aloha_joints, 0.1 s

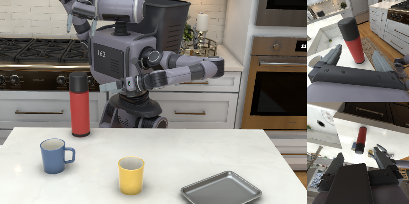R joints 155 9 -99 86 -48 73 13, 348 57 382, 44 31 -85, -84 47 -26, 94. L joints 42 100 -41 114 -16 46 -98, 414 309 205, 47 -83 -30, -86 -35 -38, 94. Torso joints 370. Camera 1319 1338 722, -70 -61 -38, -67 74 4
[0.736, 1.741, -0.722, 1.982, -0.276, 0.797, -1.714, 1.00, 2.697, 0.163, -1.733, 1.509, -0.841, 1.276, 0.225, 1.00, 0.370]

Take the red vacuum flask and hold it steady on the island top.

[0.698, 1.643, -0.830, 1.962, -0.094, 0.670, -1.719, 1.00, 2.694, 0.168, -1.734, 1.547, -0.918, 1.226, 0.528, 1.00, 0.370]
